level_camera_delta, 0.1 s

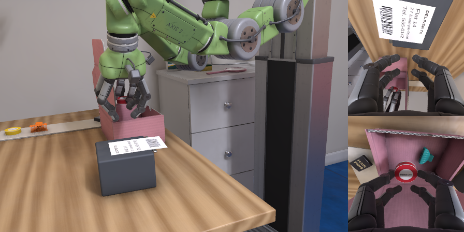R -174 187 934, -23 97 -12, 46 0 -89, 45, tips 18 -30 147, 18 31 147, -18 17 144, -18 -17 144. L -124 170 690, -13 94 32, -92 0 -38, 26, tips 18 21 146, 18 -21 146, -18 -21 146, -18 21 146. Base. Camera 310, -1 27 96, 100 5 0

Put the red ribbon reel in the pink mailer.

R500503500500500500485t500507498i500489497m500502500r500497501 L500500500500500500501i500500500m500500500r500500500 B500500500
